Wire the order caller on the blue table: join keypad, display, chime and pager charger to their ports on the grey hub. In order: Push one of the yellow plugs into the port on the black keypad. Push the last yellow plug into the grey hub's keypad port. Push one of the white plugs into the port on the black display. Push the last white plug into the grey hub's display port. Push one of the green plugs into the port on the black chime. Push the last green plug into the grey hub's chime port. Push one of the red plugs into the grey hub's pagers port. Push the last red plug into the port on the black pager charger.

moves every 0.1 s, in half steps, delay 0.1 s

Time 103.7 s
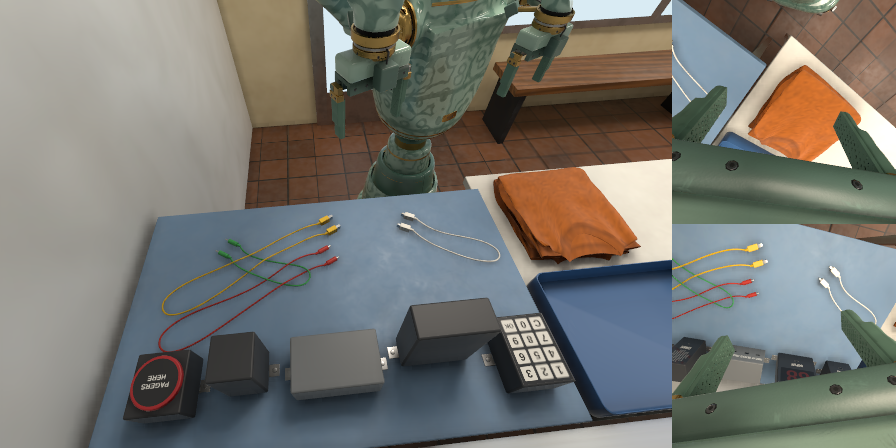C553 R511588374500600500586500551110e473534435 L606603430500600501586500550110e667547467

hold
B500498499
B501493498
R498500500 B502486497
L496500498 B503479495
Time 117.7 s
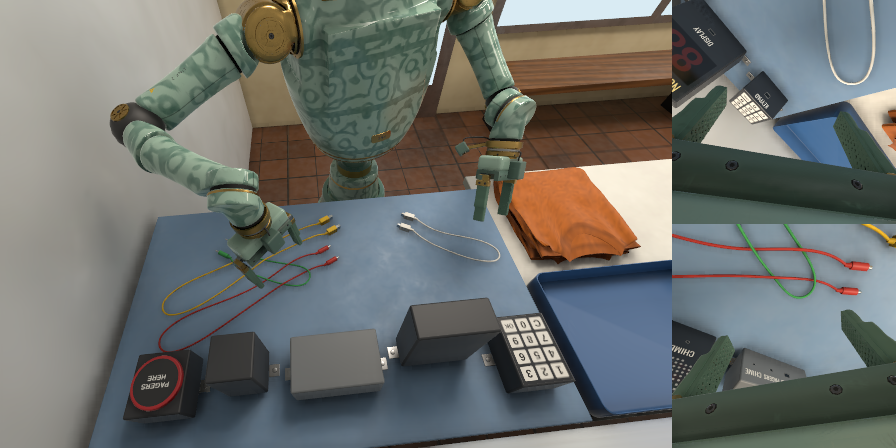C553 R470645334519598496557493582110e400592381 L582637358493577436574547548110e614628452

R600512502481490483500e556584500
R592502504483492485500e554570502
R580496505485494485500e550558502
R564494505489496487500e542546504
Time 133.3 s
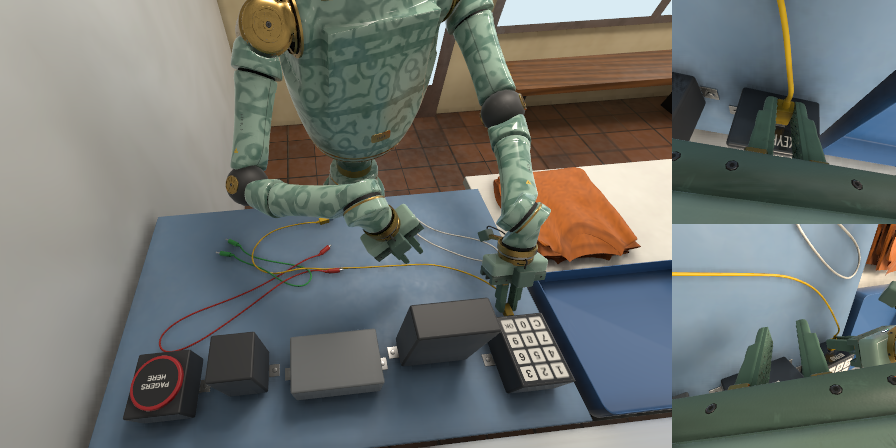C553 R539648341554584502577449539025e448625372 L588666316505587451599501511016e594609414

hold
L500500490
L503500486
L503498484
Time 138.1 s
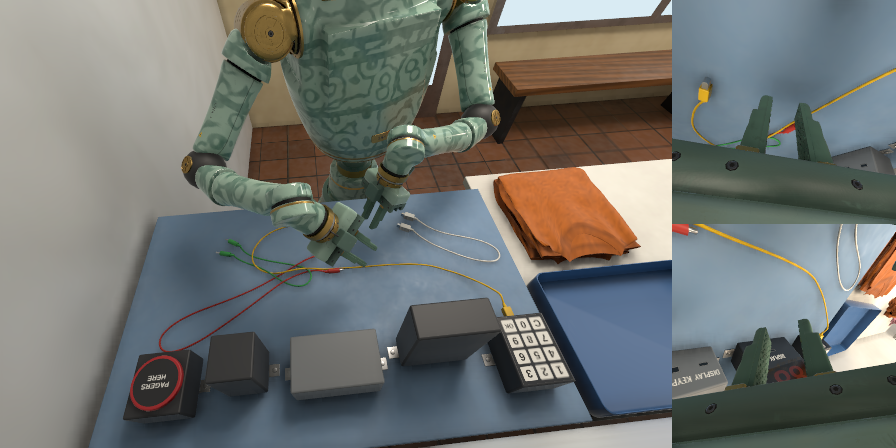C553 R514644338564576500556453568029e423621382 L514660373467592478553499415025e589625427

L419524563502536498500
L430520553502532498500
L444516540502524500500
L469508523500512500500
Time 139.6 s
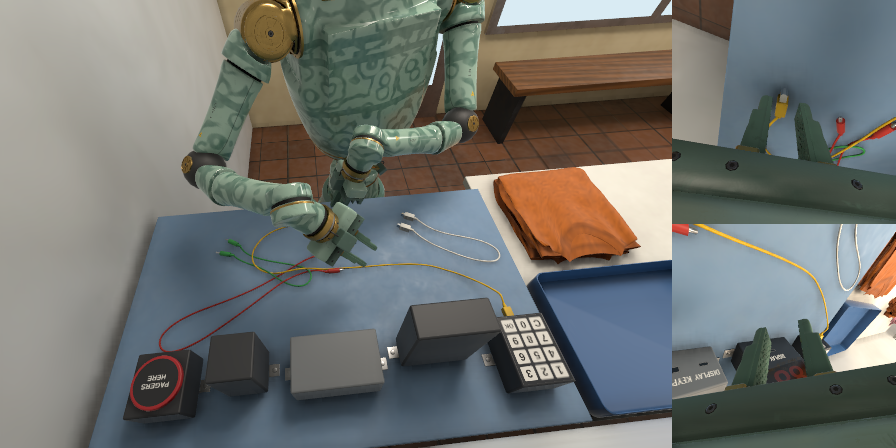C553 R514644338564576500556453568029e423621382 L495665387464593490526500404025e577628426

L476526491500490500500
L476534491500490500500
L482534493498494500500
L492528498
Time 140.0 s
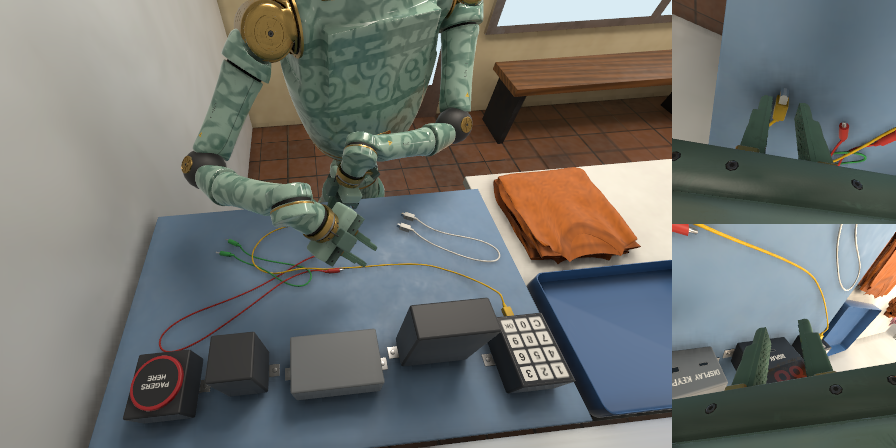C553 R514644338564576500556453568029e423621382 L491670385464593488531500405025e573628427

L498520500
L500510500
L500508500
hold
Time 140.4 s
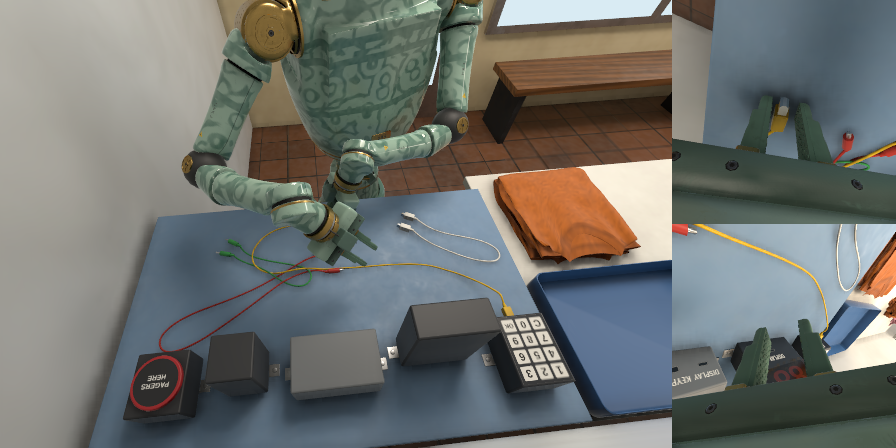C553 R514644339564576500556453568029e423621382 L490674385464593487532499405025e571629428

hold
L500508500500500500475
hold
hold
hold
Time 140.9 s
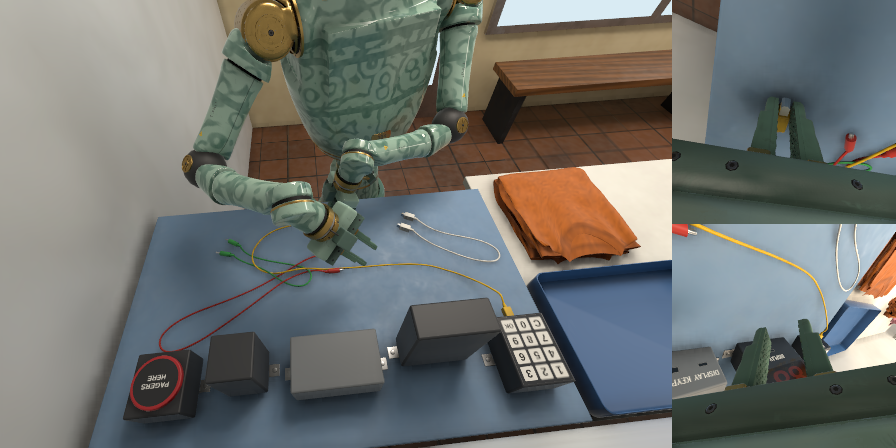C553 R514644339564576500556453568029e423621382 L490674386464592488532500405013e571629428

L502498494496502498500
L502480494488508495500
L506464490482516495500
R500498502 L517462479478522495500
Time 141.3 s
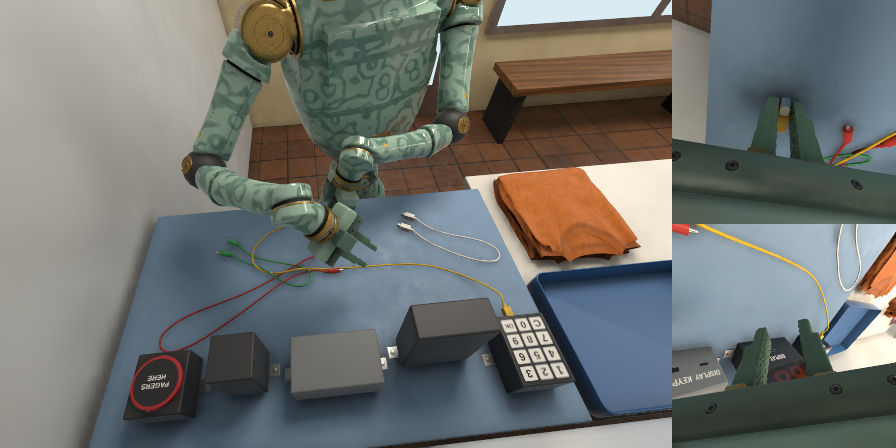C553 R514644338564576500556453568029e423621382 L490670384465592483526492404013e573628427

L525472467474524495500
L530480457472526495500
L532484453472526497500
L534486451474526499500e538490496
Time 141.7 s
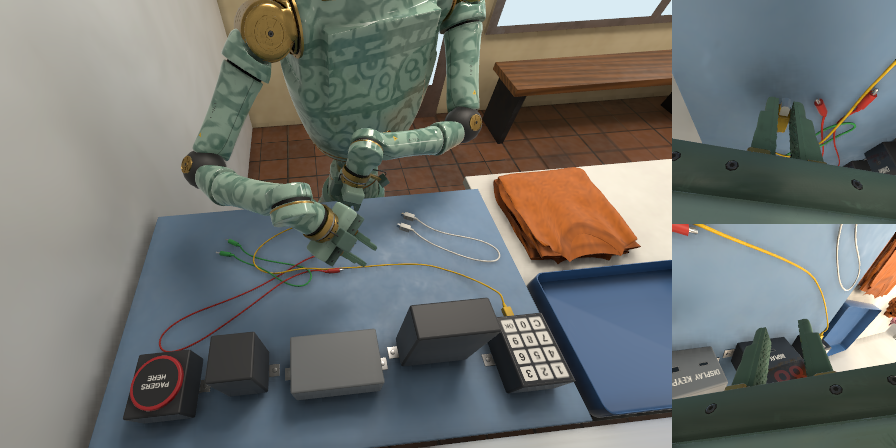C553 R514644338564576500556453568029e423621382 L496666377464589473509474404013e578626424

L534486451472526499500
L534486451472526501500
L534484451474526503500
L536486452474526505500
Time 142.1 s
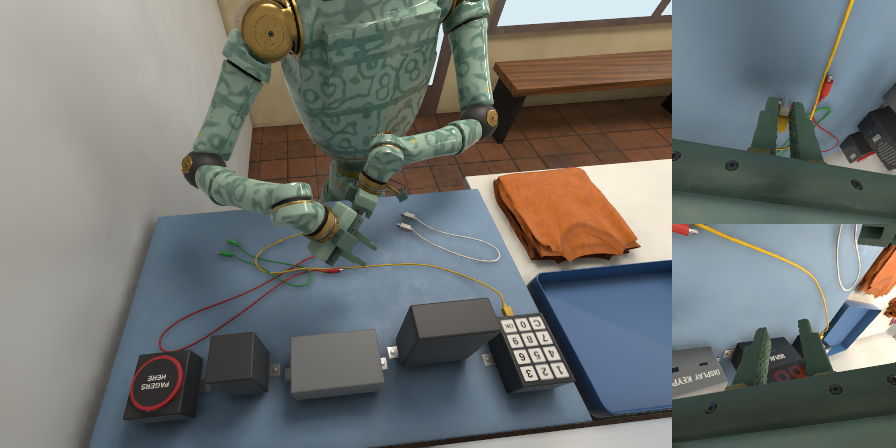C553 R514644338564576500556453568029e423621382 L504662364457582462488453413013e589622423

L536486454472526507500
L534486453472526507500
L532486453474526507500
L532486453476528509500
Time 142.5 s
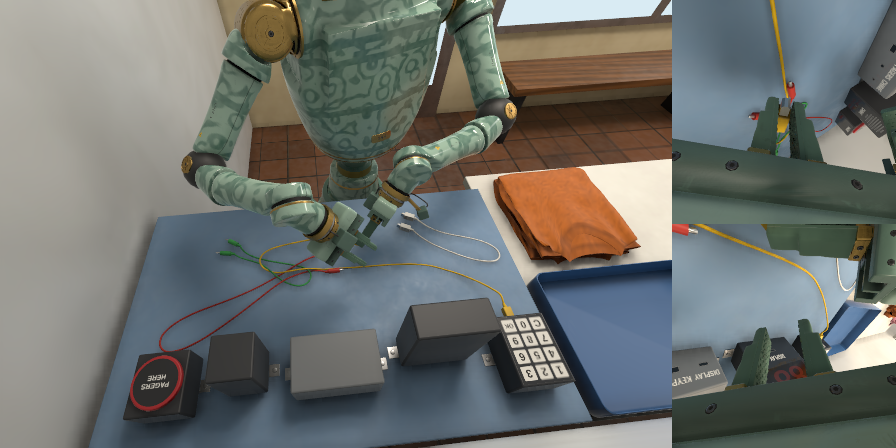C553 R514644339564576500556453568029e423621382 L511660355446572456476437426013e596619424

L534486453476528511500
L534486453473526513500
R502500502 L534484453475526513500e512486495
R504504502 L534484451475526513500
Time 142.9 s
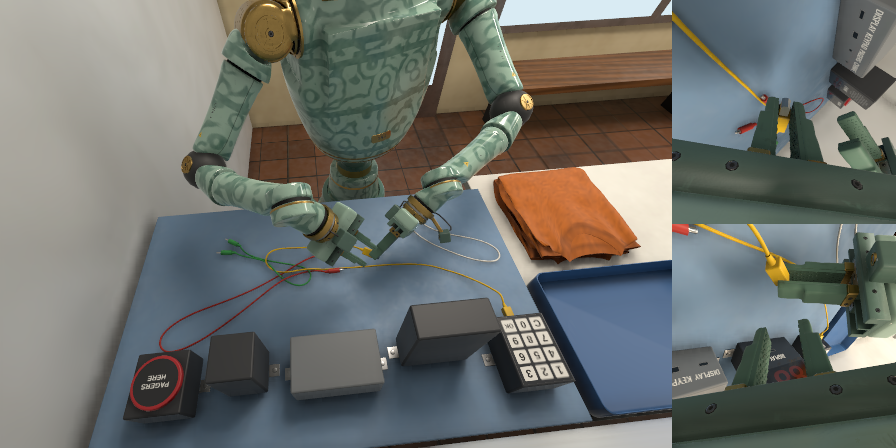C553 R514644339564576500556453568029e423621382 L519656343430557456469421447013e603613422

R510508500 L532486453477524515500
R518514499 L524488463481522513500
R518514501 L515490479488516509500
hold
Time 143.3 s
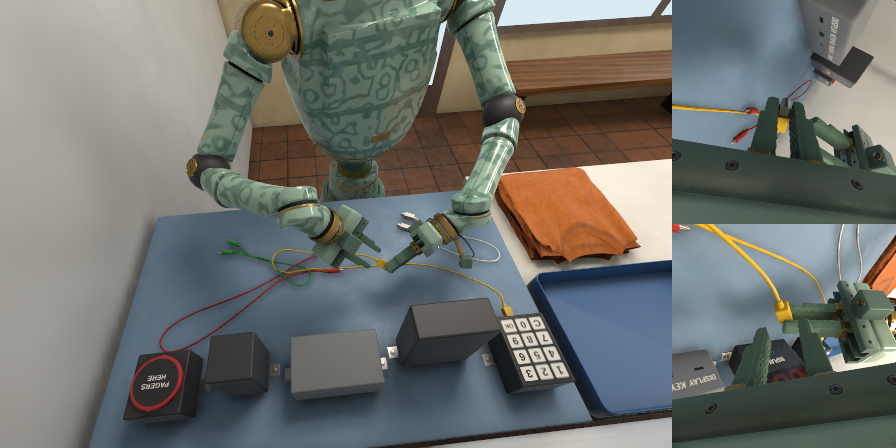C553 R517646338564576500556453568029e425622381 L525654335420545461470412463013e599616422

hold
hold
hold
hold
R508510500
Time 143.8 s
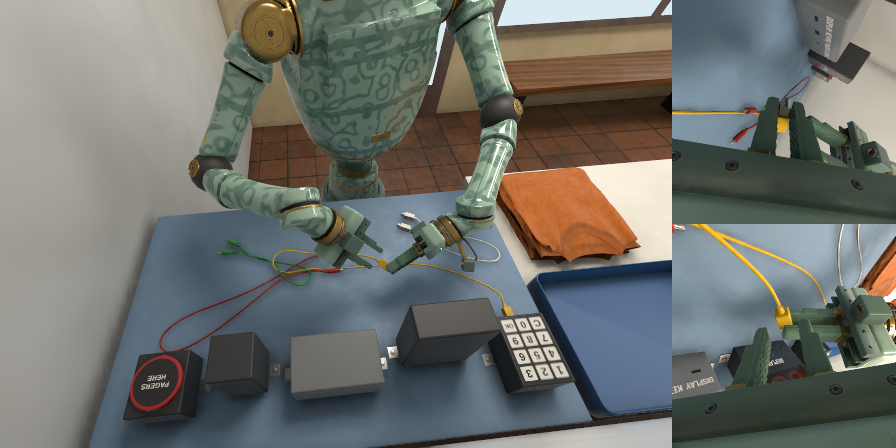C553 R518647339564576500556453568029e426623382 L525654335419543461470412464013e598617421

R516524501
R522532503
R522532503
R518522501
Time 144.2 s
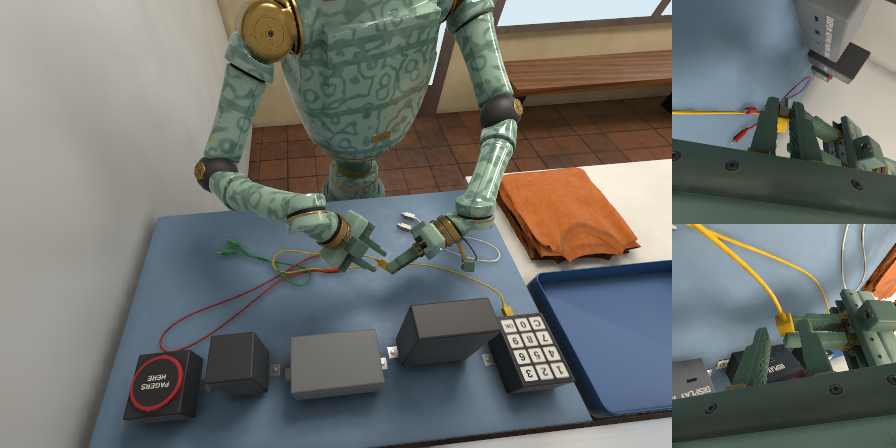C553 R521651339564576500556453568029e429625382 L525654335419543461470412464013e598617421

R512512499
R506506500
hold
hold
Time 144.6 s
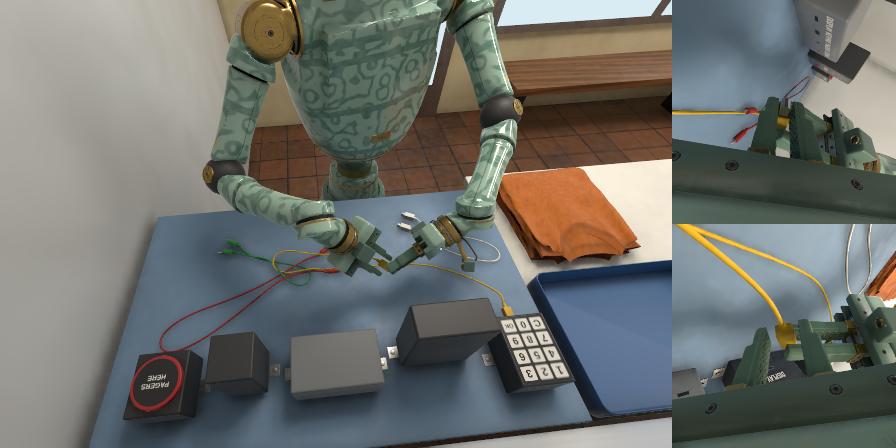C553 R524655339564576500556453568029e432627383 L525654335419543461470412464013e598617421

R500498500
R500498500500500500470
hold
hold
hold
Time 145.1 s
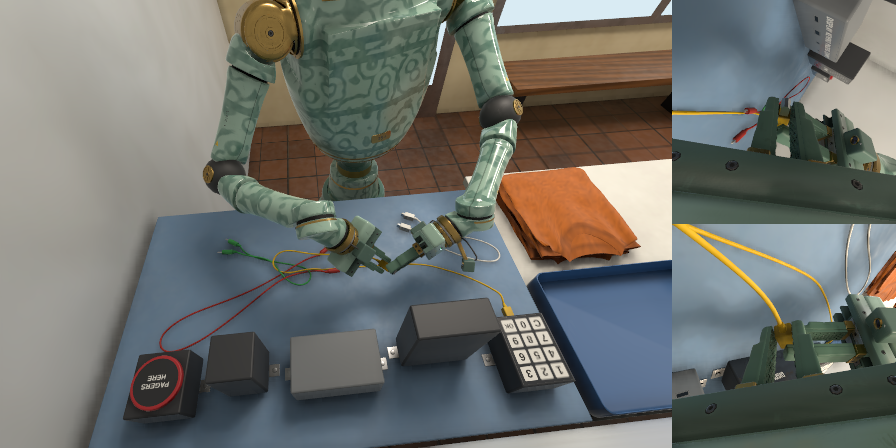C553 R524655339565576500556453568016e432627383 L525654335419543461470412464013e597617421

L500498502500500500513
hold
hold
L500500500
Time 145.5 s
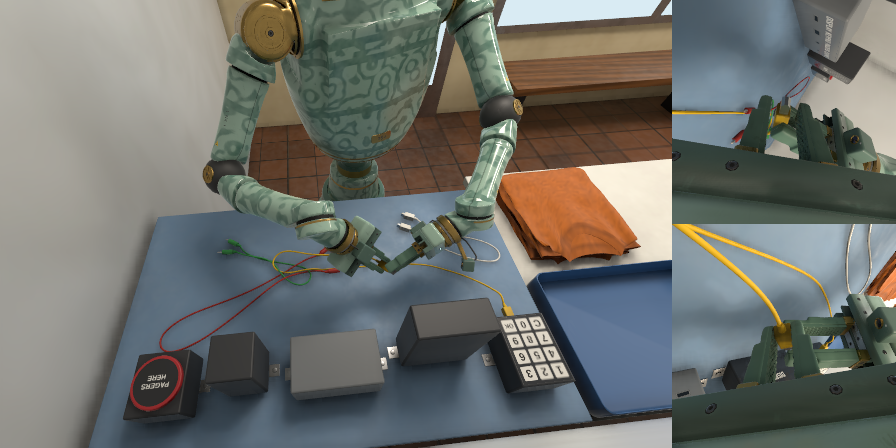C553 R524655338564576500556453568015e432627383 L525654335419543461470412464026e598617421

L504498500
L518492505
R498500500500502500500 L534486509
R486502491496510504500e496504510 L545484518502498498500
R473504481492518508500 L547486528508496492500
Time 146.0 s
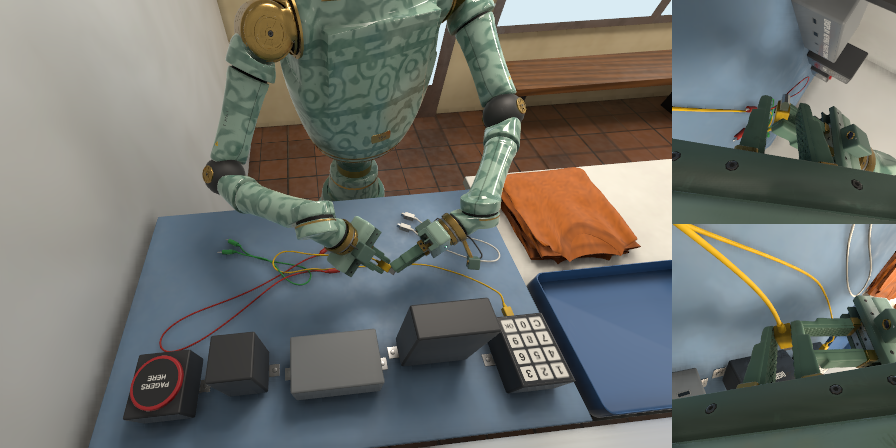C553 R523655338564576499556453568015e432627383 L529652336419544461470412464026e601616423

R461504472487524511500 L536498542517494485500
R453506466487530515500 L522510551521490479500e560452507
R452506464487532515500 L514514557523490475500
R452504464487532515500 L513514559525490475500
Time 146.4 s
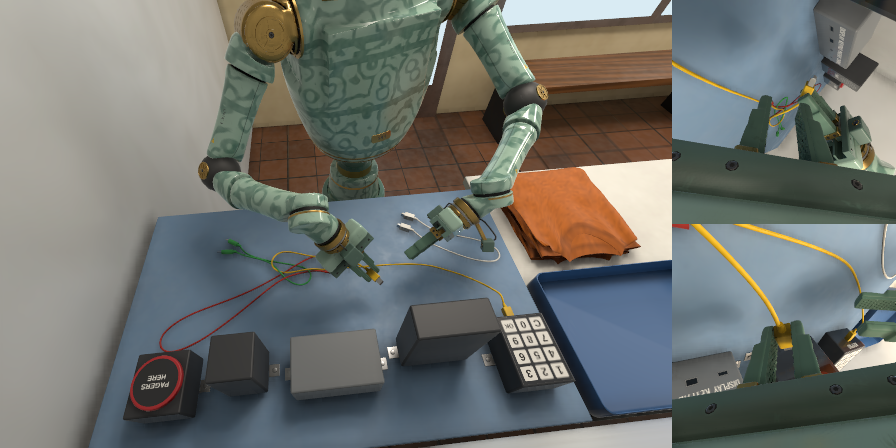C553 R514656331554581480574465558015e427627386 L537652346428558463462422451026e616606426

R451502466489532518500 L513512559527490475500
R451502466491532520500e504504502 L516510557527490475500
R452504464491532520500 L516510557527490473500
R452506464491532520500 L514510557527490473500
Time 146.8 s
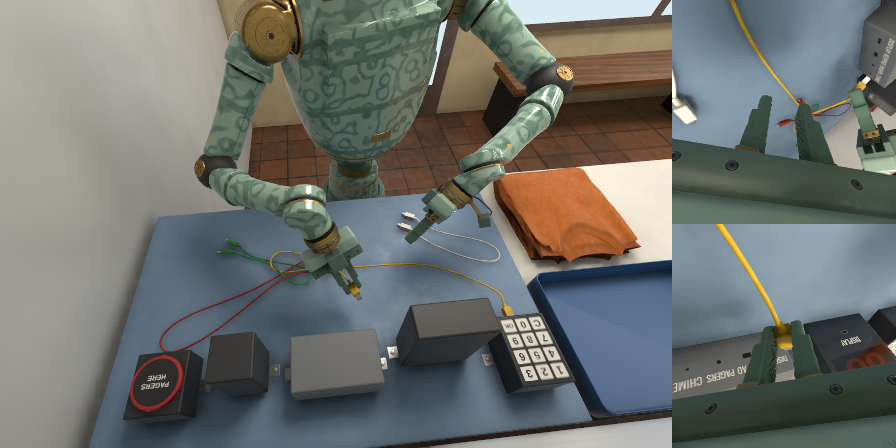C553 R505657324539585464588478543015e427627387 L539655357441575470454438436026e621599425

R452510464493532520500 L513508559527490473500
R453514466495532520500 L514508557525492475500
R459512470497528518500 L512510551523494479500
R469510479497522514500 L508512540521496483500
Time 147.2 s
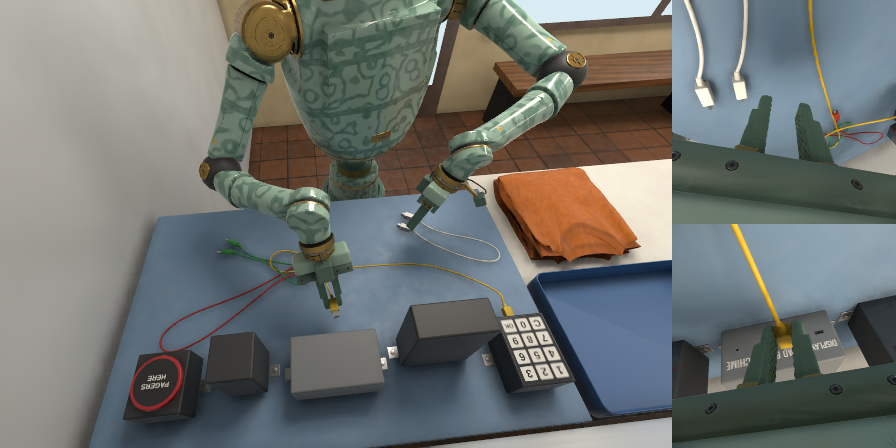C553 R493660315513587452598495518015e430628386 L543657371461591483450464422026e621590421

R483504487498512508500 L503508522513498489500
R494500498
hold
R500500502
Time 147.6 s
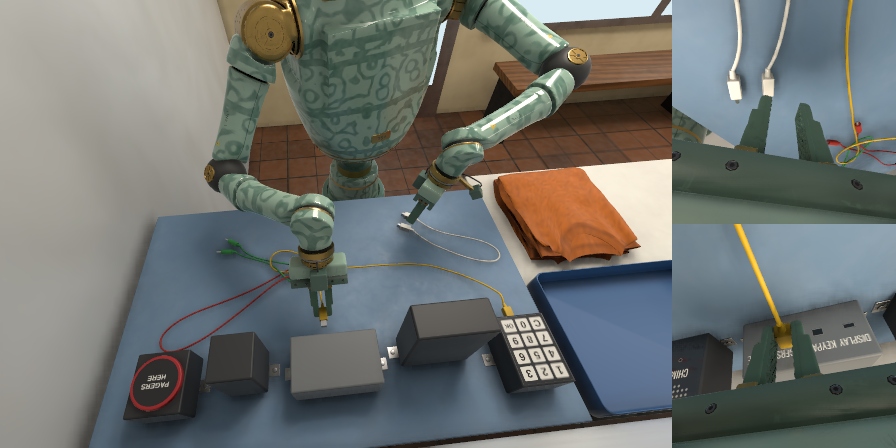C553 R490661313505587450599500510015e432629385 L544659375467594490449473418026e620589419

R504502500
R520508499
R536514496
R540522492
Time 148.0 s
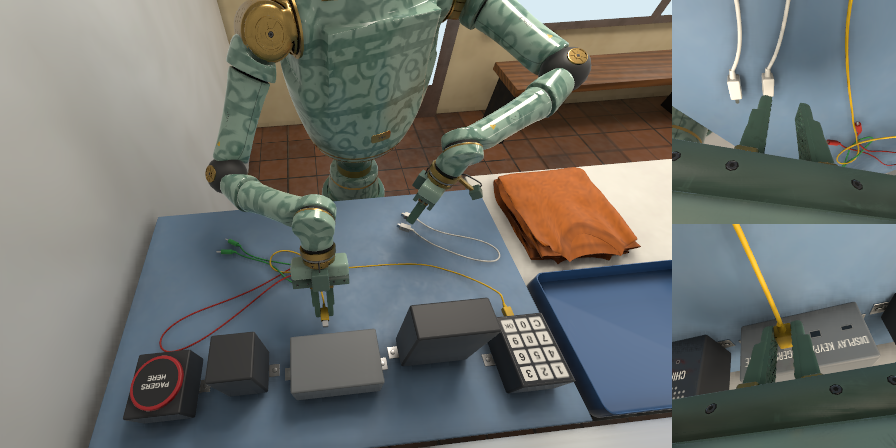C553 R492661313505587450599500511015e433629385 L544659375467594490449473419026e620589419

R537526488
R525522485
R511512484
R505504484
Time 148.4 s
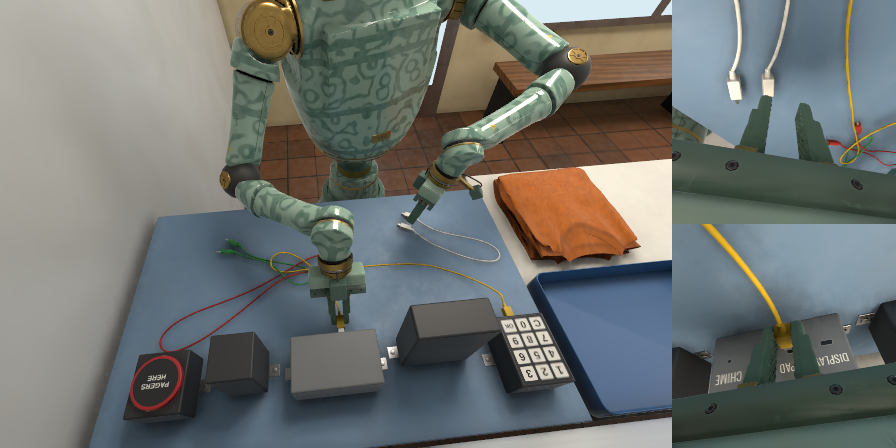C553 R499667310505587450599500510015e441631383 L544659375467594490449473419026e620589419

R501500484
R501498482
R501500478
R501500478
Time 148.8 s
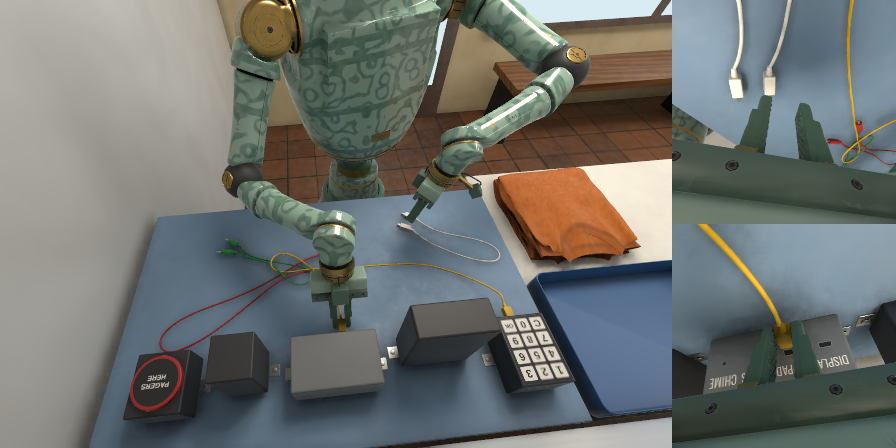C553 R500667309505587452599500511015e442630382 L544658375467594489448473419026e620589419

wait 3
R503500478
hold
hold
R503500484
R500500492
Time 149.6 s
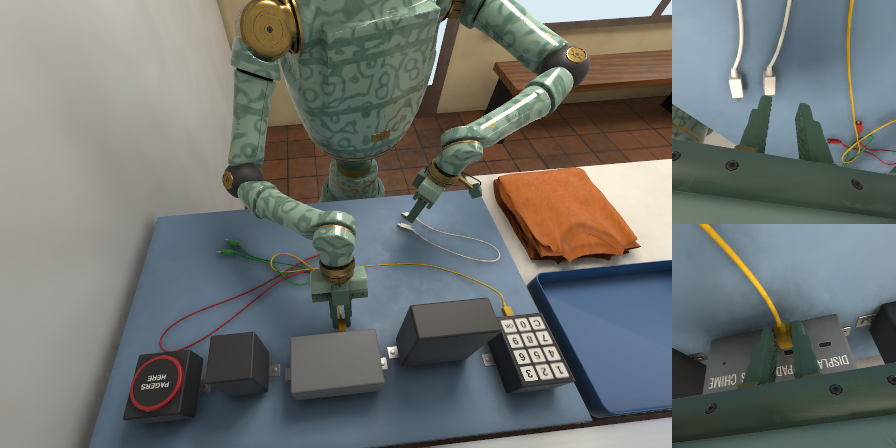C553 R500667309505588452599501511015e443630381 L544658375467594489449473419026e620589419

R500498498
R500498502
R500496498
R500498492500500500500
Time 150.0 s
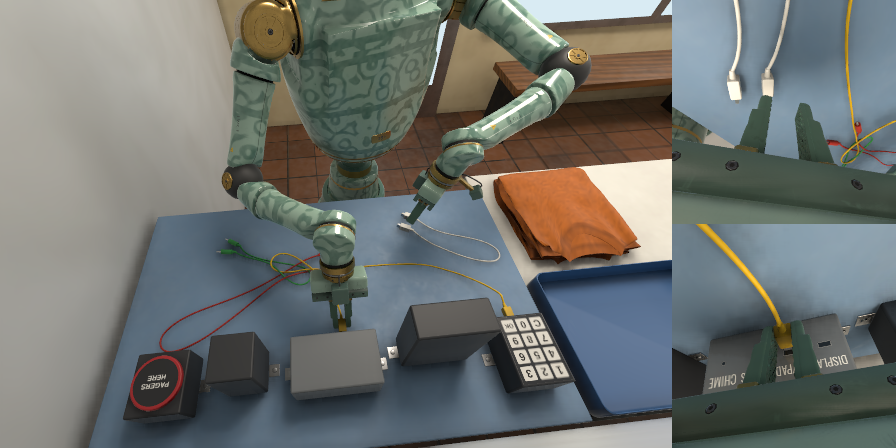C553 R500667309505587450599500511015e442631382 L544659375467594490449473418026e620589419

R499498488
R499498486
R499498486
R499498486
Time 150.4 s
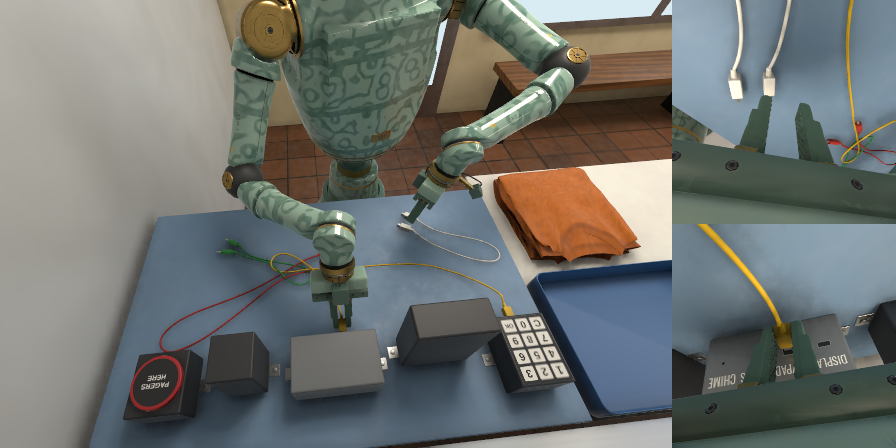C553 R500667309505587452599500511015e442631382 L544658375467594490449473419026e620589419

hold
hold
R498498494
R500498500
R498496502
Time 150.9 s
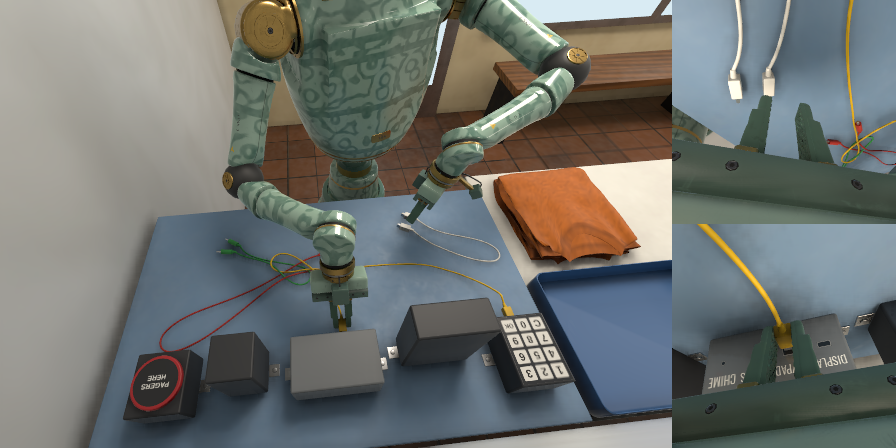C553 R500667309505587451599500511015e442631382 L544659375467594490449473419026e620589419

R498494502
R498496498
R498498494
R500498490
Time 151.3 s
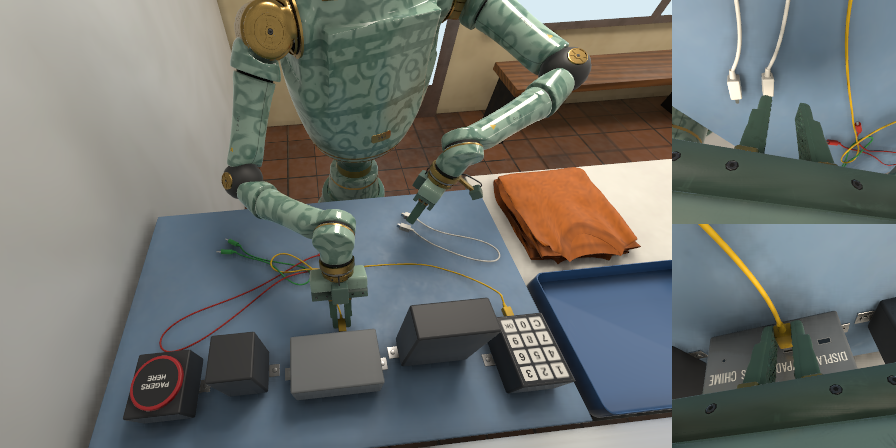C553 R500666309505587450599500511016e442631382 L544659375467594490449473419026e620589419

R500500490
hold
hold
hold
R500500490498500500500
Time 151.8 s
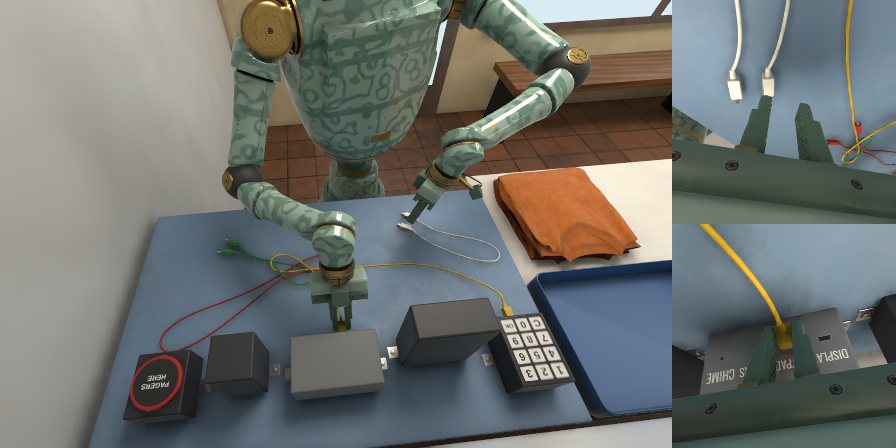C553 R500666307505587451599500511015e442630381 L544659375467594490449473419026e620589419

R503502484496500500500
R503502478494500500500
R503502474
R503500480504500500500
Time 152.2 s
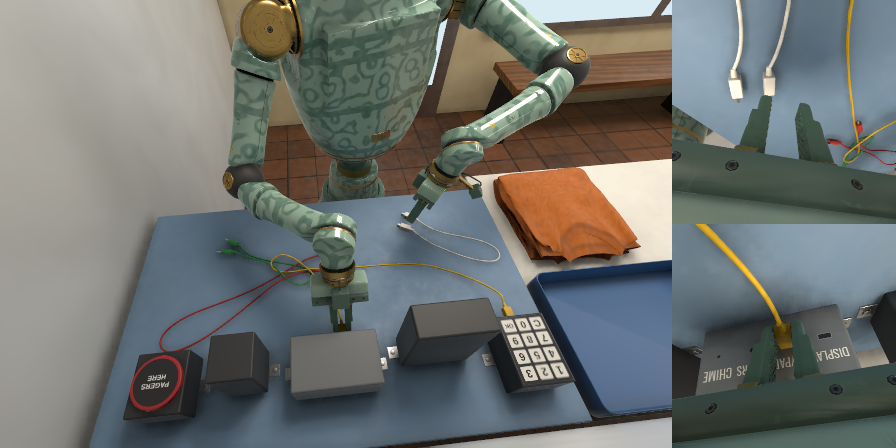C553 R500666306505586449599501511016e443630381 L544658375467594490449473419026e620589419

R503498480510500498500
R503500480502500498500
R503500480490500498500
hold
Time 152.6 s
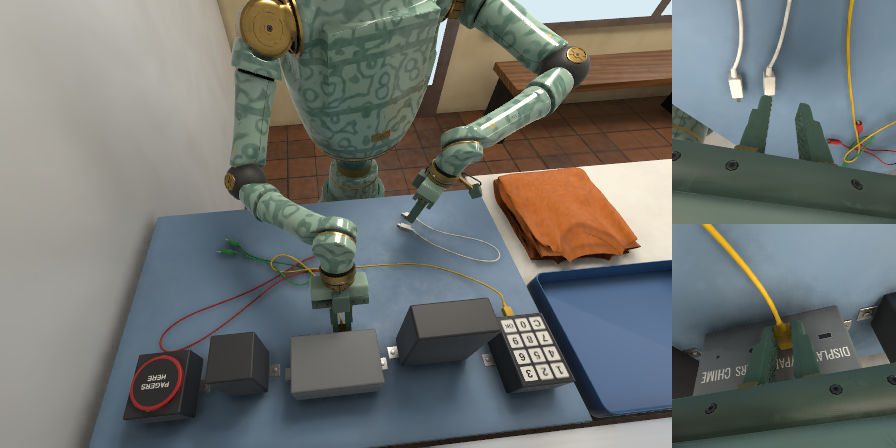C553 R500666306505588453599500511015e444630380 L544658375467594489448473419026e620589419

hold
R503500476 L502502496
R503500474
R503500474496502500500
hold
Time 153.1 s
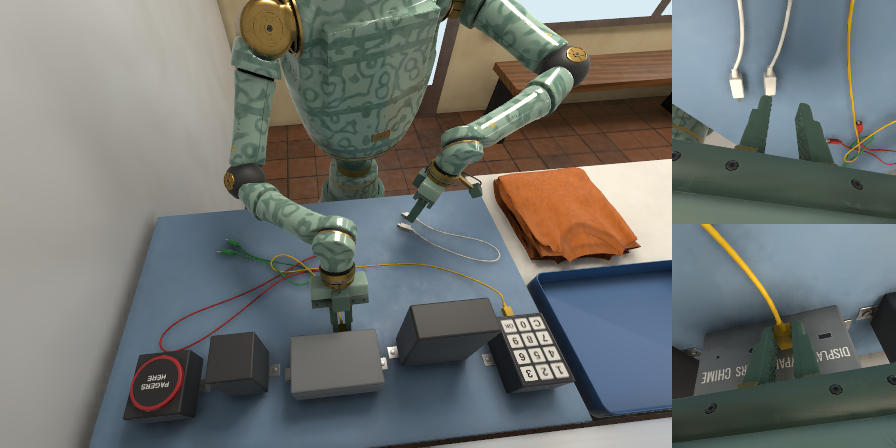C553 R500666306505588453599500511015e444630380 L544658376467594489449473419026e620589419

hold
R503500474492500498500
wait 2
R503498480494502498500
R503498488496502498500
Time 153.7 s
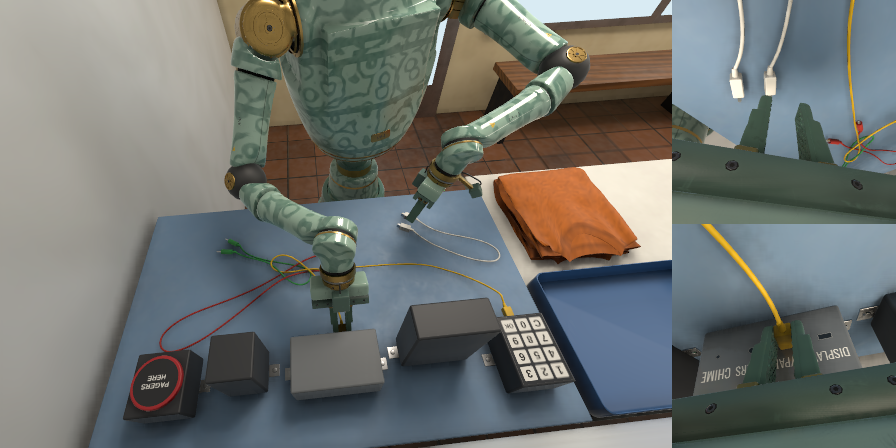C553 R500666306505588453599501511015e444629379 L544658376467594489449473419026e620589419

R502498494498500498500
R500498500500500498500
R502498502
hold
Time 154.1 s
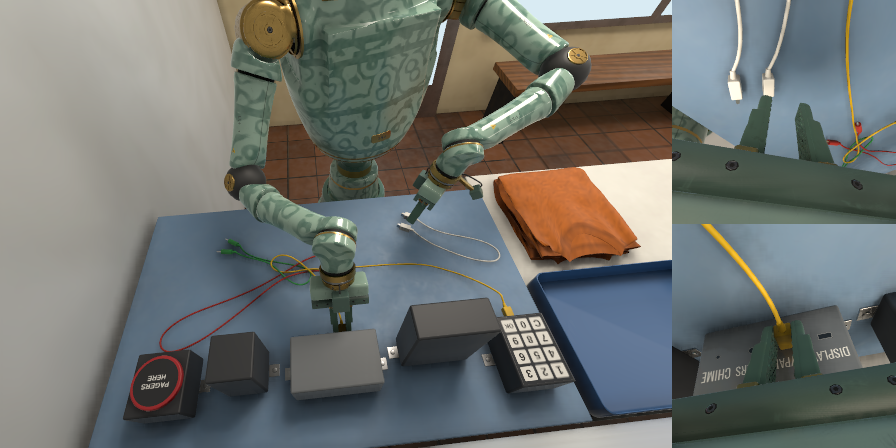C553 R500666306505589454599500511015e444630380 L544659375467594490449473419026e620589419

hold
R502500498500500500512 L494506506508496498500
L490512510518490497500
R500490504 L485518511526488497500
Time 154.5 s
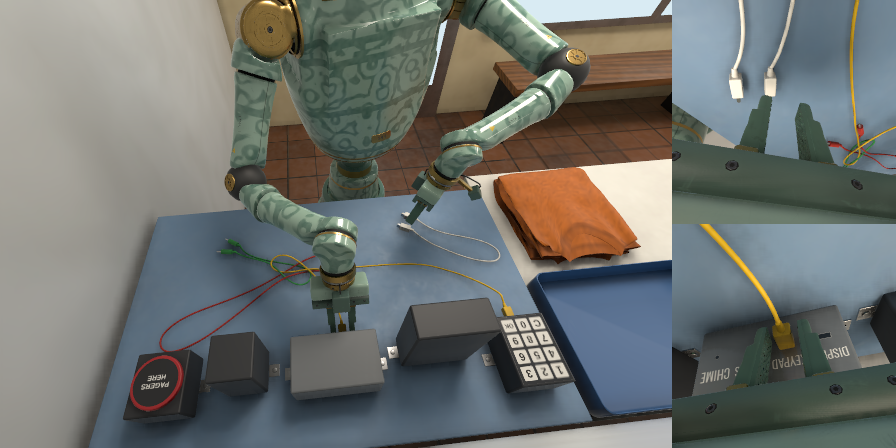C553 R500666306505589454599500511027e444630380 L543660375468595493450477416026e619589418

R499474516 L483522511530486497500
R506456536500500496500e490502508 L485518511526486497500
R520446553500500490500 L489514512520488499500
R543452568501500480503 L494508508512492499500
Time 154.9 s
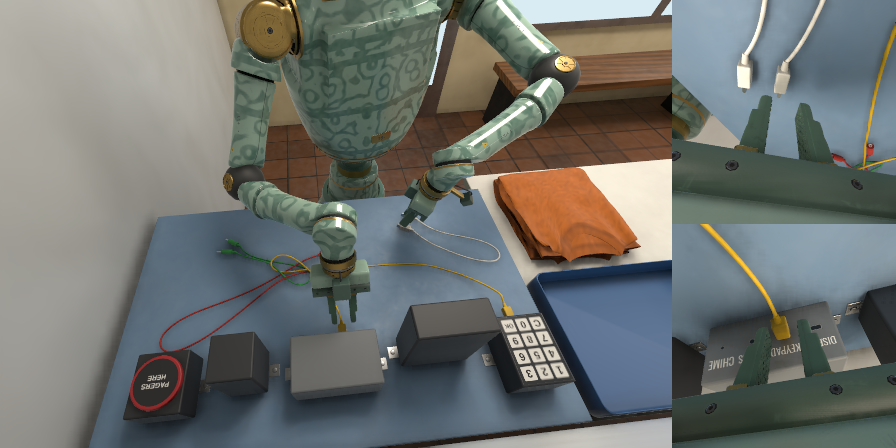C553 R502658313508588454599496511027e443630382 L540664378470595511460498408026e612590413

R567462579501500472500
R574468585501502468500 L500498500500500500500
R574470585501502468500
R574468585501502468500
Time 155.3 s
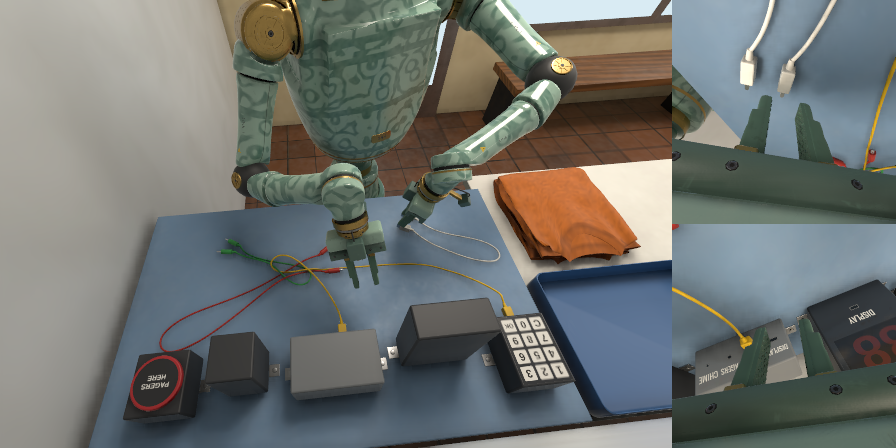C553 R517650330528584454596474510030e446636390 L539665378470595512461500408026e611590413

R573470581501502468500
R565474571501500472500
R550478556501500478500e517512527
R527486531
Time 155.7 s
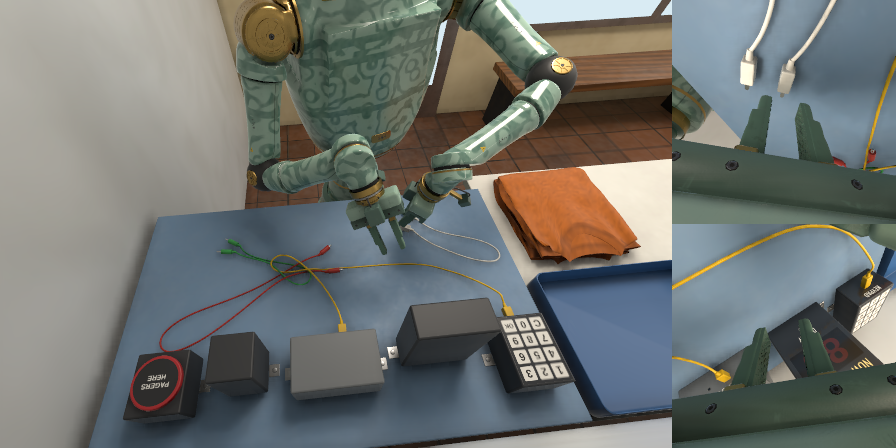C553 R531644346544577454589455508030e452641399 L539665378470595512461499408026e611590413

hold
R500500500
hold
hold
hold
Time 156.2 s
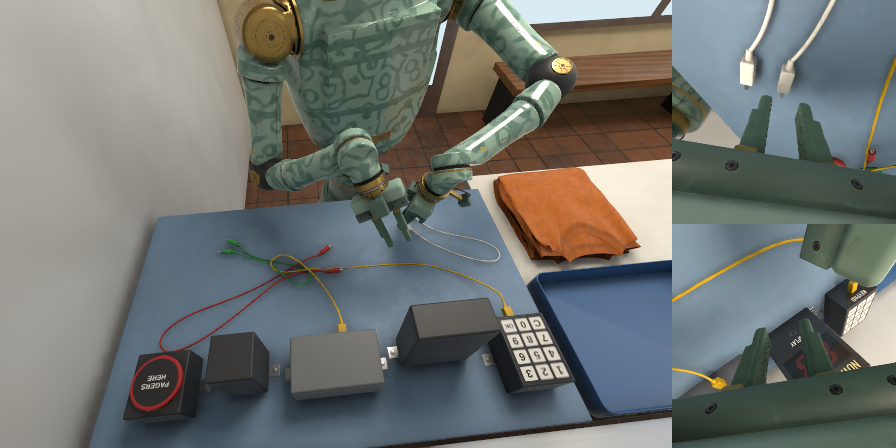C553 R532644347545577454588453508030e452641399 L539665378470595512461499408026e611590413

L496516504
L492530506
L492536506500502500500
L494534504
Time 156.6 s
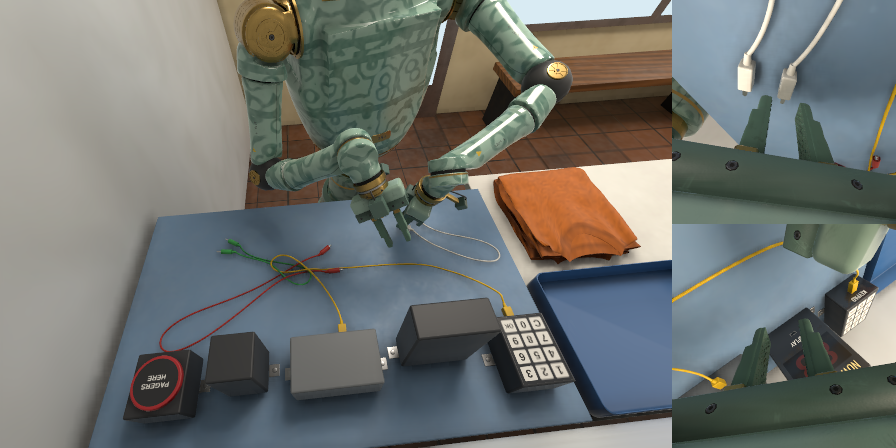C553 R532644347545577454588454509030e452641399 L538670379470595512460500408026e609594413

L496528502
L498518502
L500510502
hold
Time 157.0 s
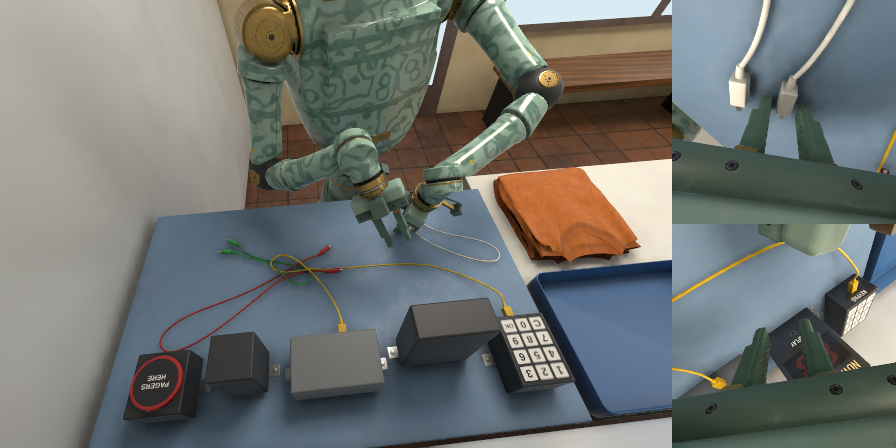C553 R532644347545577454588454509030e452641399 L538674379470595513460500408026e608596413

hold
L500500502498498494500
L500498502497496488500
L500496502496496490500
hold
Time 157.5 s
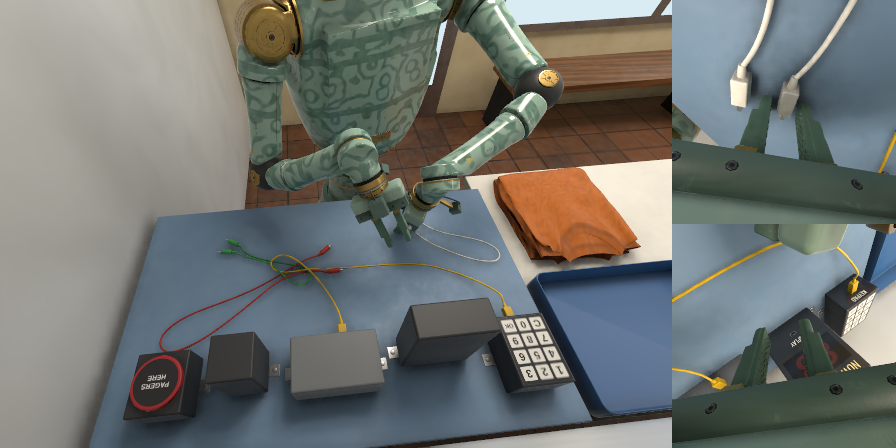C553 R532644347545577454588454509030e452641399 L538674379475596511462500408026e607595412

hold
L500500500
L500500500500500500474
hold
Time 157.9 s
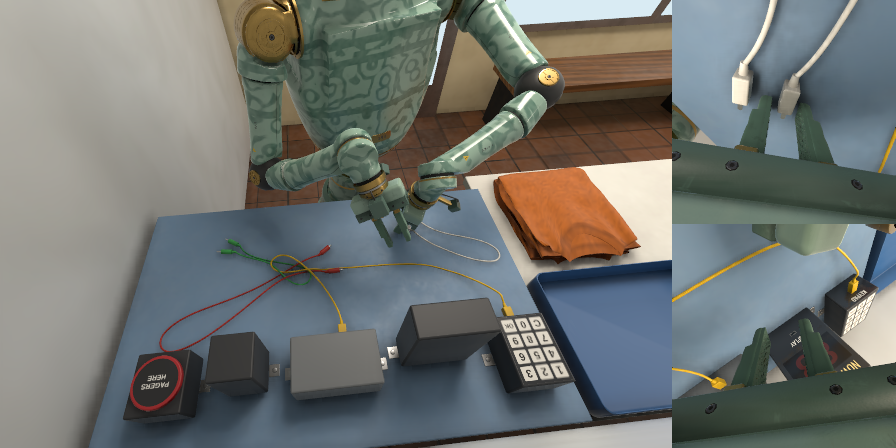C553 R532644347545577454588454509030e452641399 L538674380476597510462500407022e606595412

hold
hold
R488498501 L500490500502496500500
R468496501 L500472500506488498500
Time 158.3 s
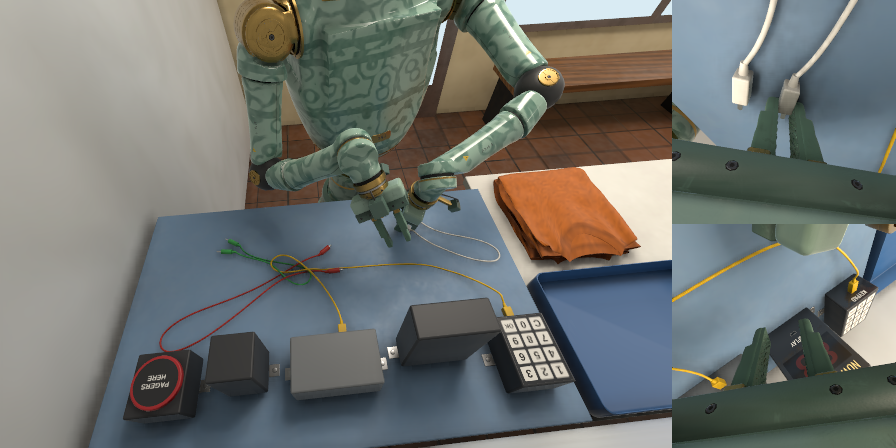C553 R531644347545577454588454509030e451641399 L538673379476596510463501407013e607594412

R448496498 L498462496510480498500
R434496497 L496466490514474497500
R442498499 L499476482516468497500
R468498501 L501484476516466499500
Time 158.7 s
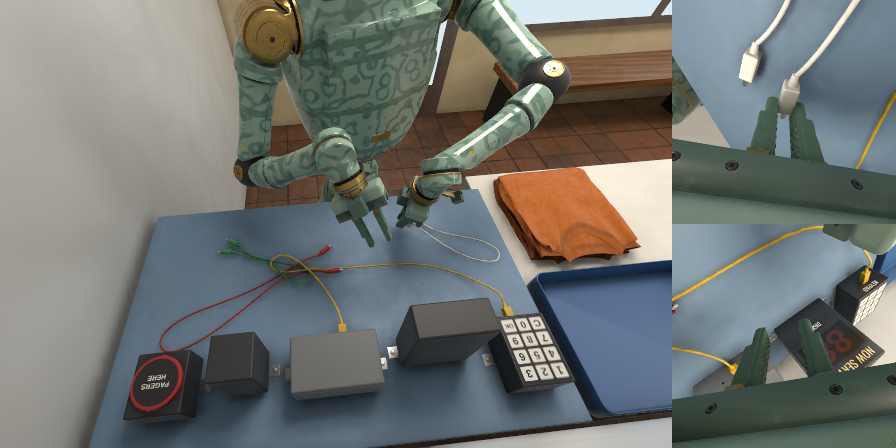C553 R520643346545577454588453508030e442640401 L537667378476596515479509403014e606590410

R490498500500500500500 L501490476518466501500
R498500500 L501492476518466501500
L499492474516466501500
L499492474516468503500
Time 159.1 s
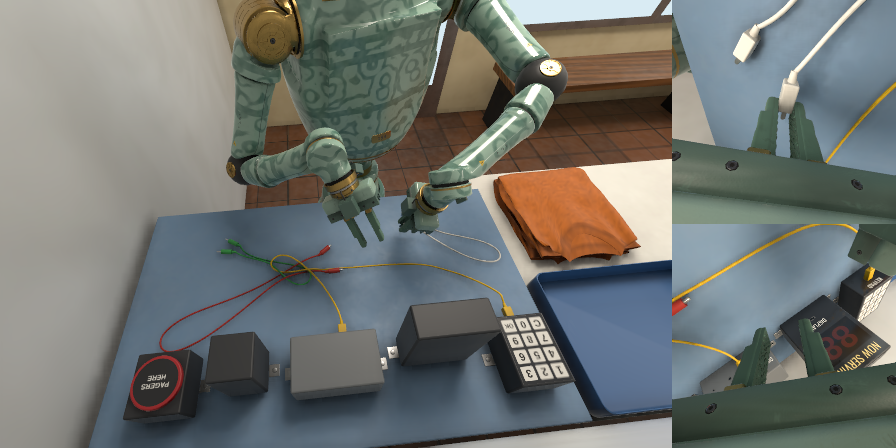C553 R517643346545577454588453509030e438639402 L538665372471593521504523403013e603589408

L499492476516468505500
L499492476516466505500e488496493
L499492476516466505500
L499490474514468507500
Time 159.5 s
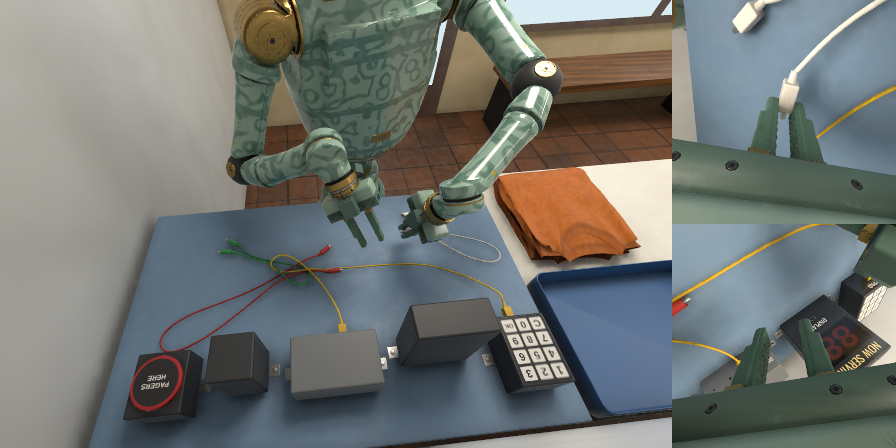C553 R517643346545577454588453509030e438639402 L537663366463590524528536411013e600589407

L499490474514468509500
L501492476514466509500
L501492476514466511500
L499492474514466511500
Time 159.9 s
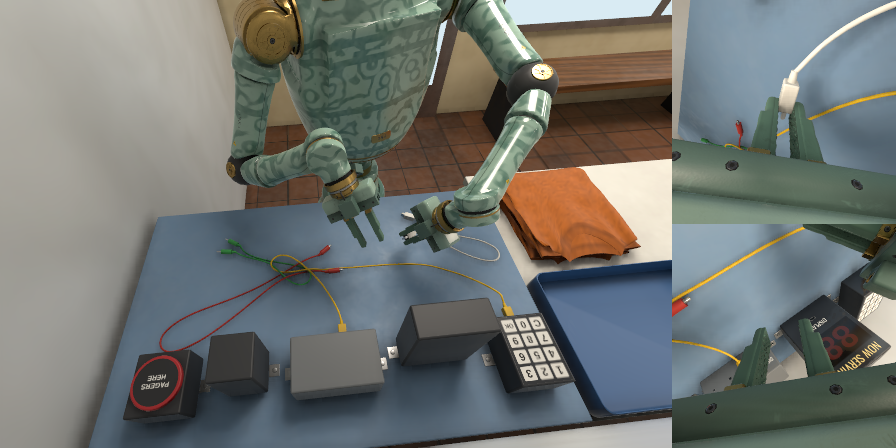C553 R517643346545577454588453509030e438639402 L537661361451584523546547425013e599590407

L499492476514468511500
L499492476511468513500e504518508
L499492476509466512500e509522512
L499492476509466514500e509526514
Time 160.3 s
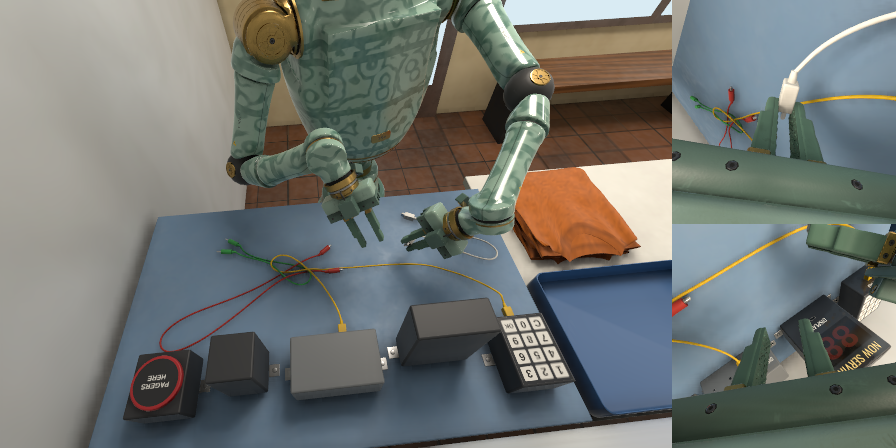C553 R517643346545577454588453509030e438639402 L537659354437576516559560446013e599594408

L501490474509466514500e511524515
L499492476509466514500
R500498500 L499492476507466516500
L499492476505466516500
